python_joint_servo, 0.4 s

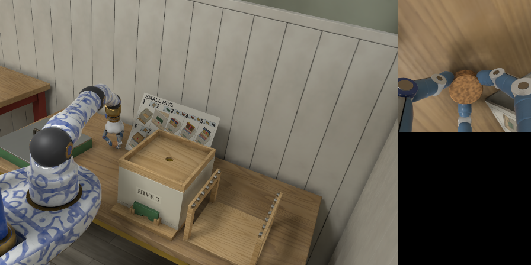R joints -28 84 3 39 -7 50 85, 649 310 743, 14 3 -99, 60 -80 6, 34, tips 0 -24 146, 23 13 146, -23 13 146. Torso joints 572. Base. Camera -468 -742 1714, 77 41 -49, 53 -84 14
arm.servo_j([-0.484, 1.457, 0.051, 0.679, -0.121, 0.870, 1.481])
arm.gripper.move(0.034)
arm.move_thumb(0.000, -0.024, 0.146)
arm.move_index(0.023, 0.013, 0.146)
arm.move_middle(-0.023, 0.013, 0.146)
torso.move(0.572)
base.move(0.000, 0.000, 0.000)

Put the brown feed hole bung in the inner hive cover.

arm.servo_j([-0.483, 1.428, 0.051, 0.707, -0.120, 0.872, 1.481])
arm.gripper.move(0.020)
arm.move_thumb(0.000, -0.009, 0.139)
arm.move_index(0.003, 0.002, 0.137)
arm.move_middle(-0.003, 0.002, 0.136)
